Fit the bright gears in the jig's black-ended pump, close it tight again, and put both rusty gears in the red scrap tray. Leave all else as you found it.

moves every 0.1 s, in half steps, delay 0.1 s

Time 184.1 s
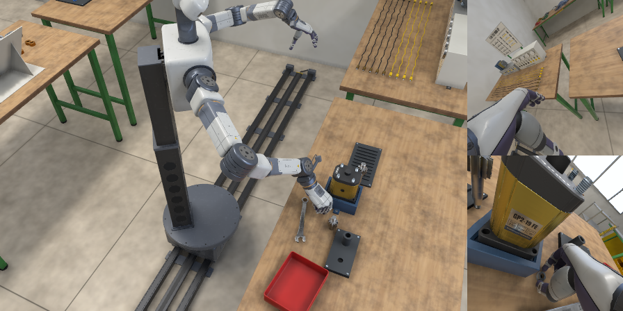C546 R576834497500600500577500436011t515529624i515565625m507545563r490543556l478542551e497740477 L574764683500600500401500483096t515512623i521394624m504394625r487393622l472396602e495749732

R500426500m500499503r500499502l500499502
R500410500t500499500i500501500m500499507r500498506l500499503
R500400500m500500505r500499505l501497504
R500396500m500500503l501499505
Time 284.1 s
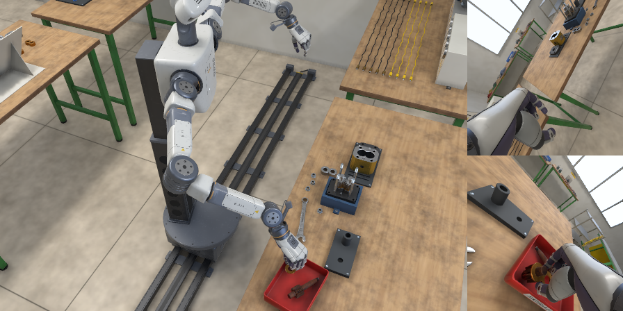C546 R542822431492599485584498445013t515527625i515565626m507544574r491541566l479539559e451740465 L575784701517598512434502575019t515477624i515429625m507456574r490459566l479460559e478721744

Rt501510498i502489497m500500497r499500497l500500497
hold
Rt501510497m500500497r500500497
Rm500500497r500500497l501501498
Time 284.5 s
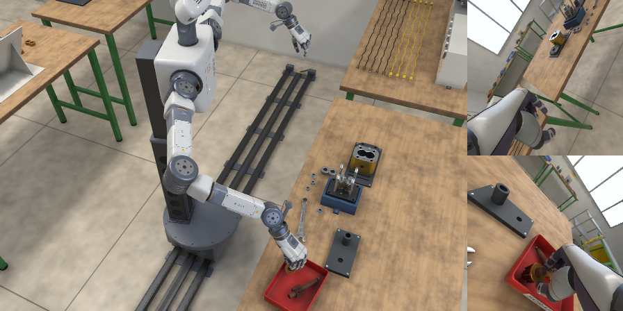C546 R542822431492599485584498445011t515527625i516563626m507544572r490540563l479539557e451740465 L575784701517598512434502575019t515477624i515429625m507456574r490459566l479460559e478721744

Rt501509498m500500497l501501498
Rm500500497r500500497l501501498
Rm500500497l500500498
R501496501499500501500m500500497r500501497l500500498
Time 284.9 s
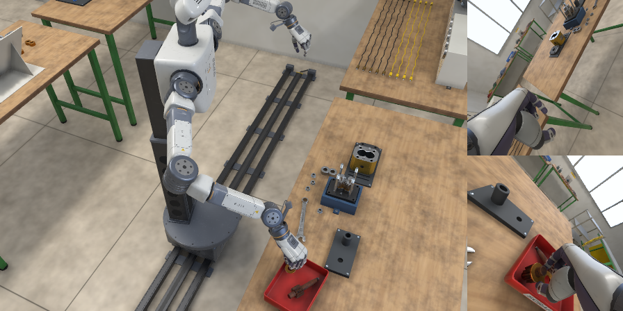C546 R542822431492599485584498445011t515527624i516563626m507544568r490540560l479540554e451740465 L575784701517598512434502575019t515477624i515429625m507456574r490459566l479460559e478721744

R501490501
R501482501496500501500m500500497r500501498l500501498
R500478500496500501500
R501474501494500503500
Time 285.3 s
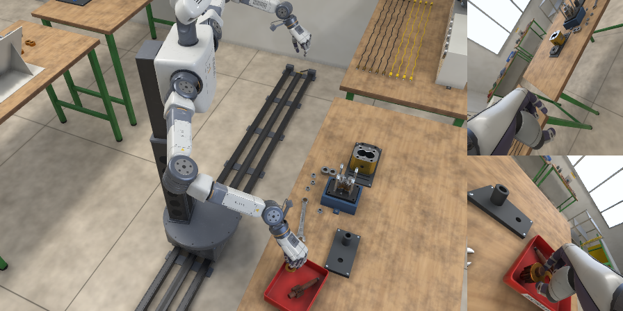C546 R542820431491598483584498445011t515528624i516563626m507544564r490541557l478541552e450740465 L575784701517598512434502575019t515477624i515429625m507456574r490459566l479460559e478721744

R500472500493500504500m500501499r500501499l500501499
R501462501494498505500
R499448501496492504500
R504428507497482503500
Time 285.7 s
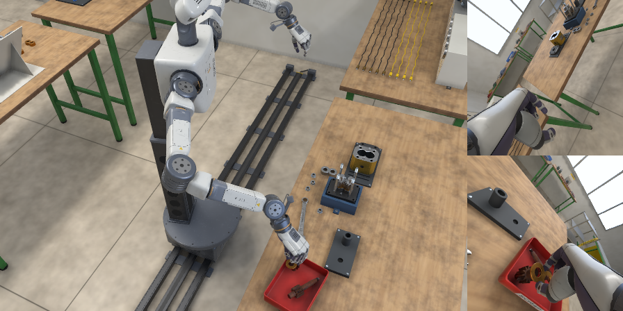C546 R542815431489597479584498446011t515527624i516563626m507545563r490542556l478542551e449739465 L575784701517598512434502575019t515477624i515429625m507456574r490459566l479460559e478721744

R510410520499466501500
R526414544497450500500
R544436568496438498500
R561462590496434498500
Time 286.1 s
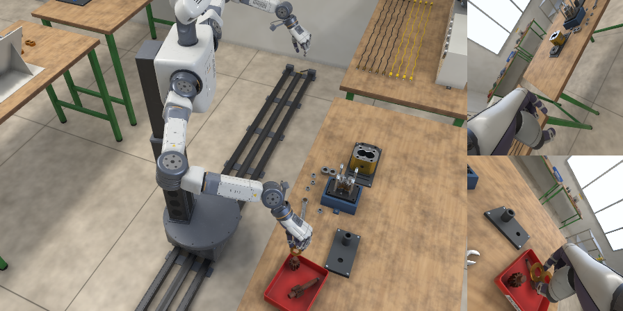C546 R545797436495597475595497469011t515527624i516563625m507545563r490542556l478542551e445735464 L575783701517598512434502575019t515477624i515429625m507456574r490459566l479460559e478721744

R568478598497440500500
R569486599497444500500e542506502
R569486602497444500500e548508505
R567486599497446497500e555510507
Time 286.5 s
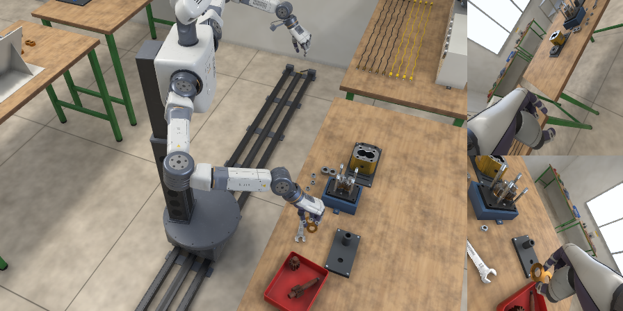C546 R559793455506596472599497511011t515527624i516563625m507545563r490542556l478542551e450735465 L575784701517598512434502575019t515477624i515429625m507456574r490459566l479460559e478721744

R565488600499446499500e560512510
R567488599499446499500e569510513
R569488599496446498500
R569488599496446498500
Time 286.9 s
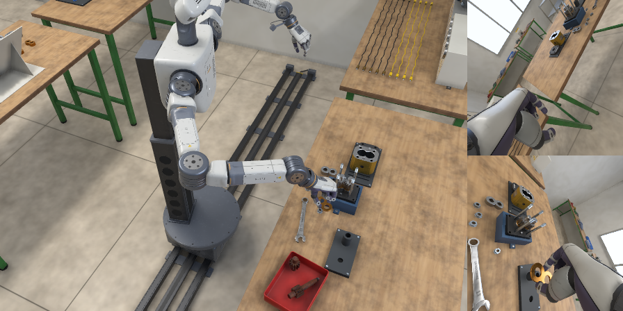C546 R571790473516595474591496542011t515527624i516563625m507545563r490542556l478542551e462737466 L575784701517598512434502575019t515477624i515429625m507456574r490459566l479460559e478721744

R568486598496448498500
R568486601499446499500
R568486601499446499500
R565496595497446497500
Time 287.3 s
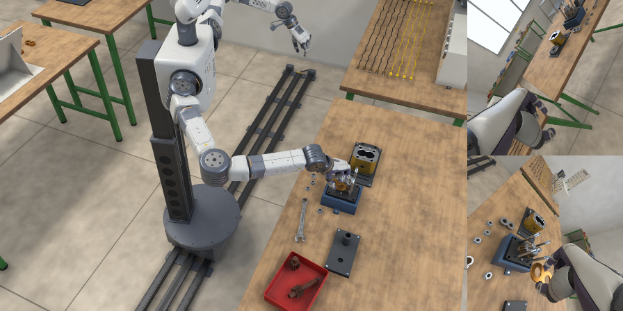C546 R587788495526595481566497575011t515527624i516563625m507545563r490542556l478542551e478740472 L575784701517598512434502575019t515477624i515429625m507456574r490459566l479460559e478721744

R563510586497448497500e590516556
R547530566496462498500e569514548
R528542539499480499500
R509542513
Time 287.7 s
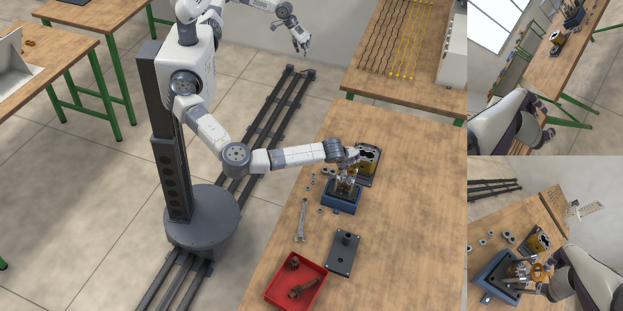C546 R598791511532594488540498591011t515527624i516563625m507545563r490542556l478542551e495744482 L576784701517598512434502575019t515477624i515429625m507456574r490459566l479460559e478721744

R500532500
R497516497
R500506500
hold
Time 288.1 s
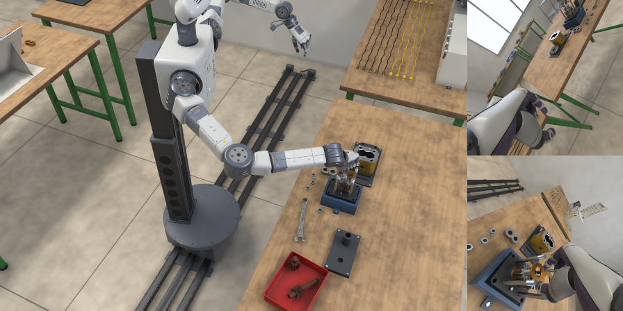C546 R599796511532594488540498592011t515527624i516563625m507545563r490542556l478542551e496747484 L575783701517598512434502575019t515477624i515429625m507456574r490459566l479460559e478721744

hold
hold
R499500499
hold
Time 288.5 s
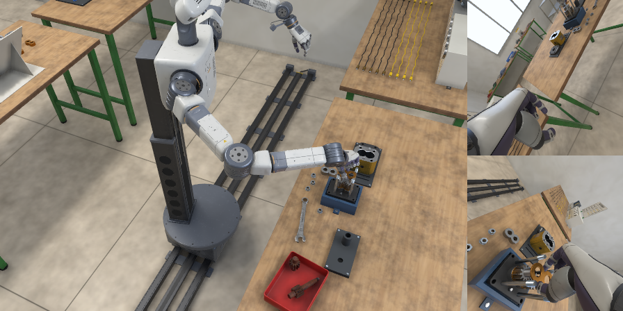C546 R599796512532594488540498592011t515527624i516563625m507545563r490542556l478542551e496747484 L575784701517598512434502575019t515477624i515429625m507456574r490459566l479460559e478721744

hold
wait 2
R500504500500500503500
R501508501501500504500
R501510504503500506500
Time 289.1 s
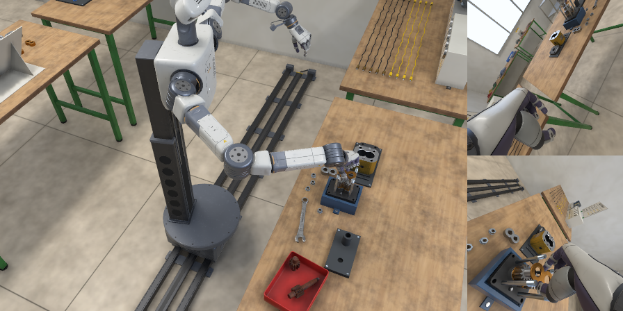C546 R599796512532594488540498592011t515527624i516563625m507545563r490542556l478542551e496747484 L575784701517598512434502575019t515477624i515429625m507456574r490459566l479460559e478721744

R500512503
R500510500
R499508499
R500506500
